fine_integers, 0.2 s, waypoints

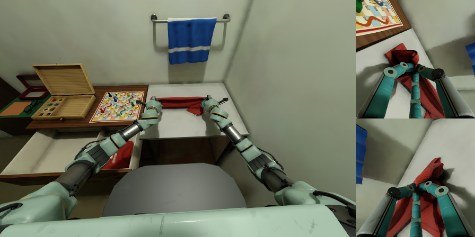R 708 -231 262, 94 1 -34, -34 -1 -94, 3, tips 0 -4 146, 10 8 146, -9 8 145. L 712 117 263, 94 1 -34, 34 0 94, 4, tips 0 6 147, 9 -6 146, -10 -7 147. Base. Head -3 50. Camera 103 -5 803, 64 -3 -77, -5 -100 0
70795,-23087,26182,-14651,14471,-10243,286,0,-366,14647,952,808,14620,-911,804,14545,71153,11721,26310,14601,14663,10274,370,0,587,14736,938,-626,14616,-1044,-669,14678,0,0,0,-522,8737

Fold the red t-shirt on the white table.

70095,-23139,25365,-14604,14553,-10290,4480,0,3018,11917,-2757,-1608,10808,2600,-1457,11018,70560,11727,25453,14593,14663,10276,4794,0,-2944,11952,-2927,1721,10840,2881,1698,10759,0,1,-1,-513,8740
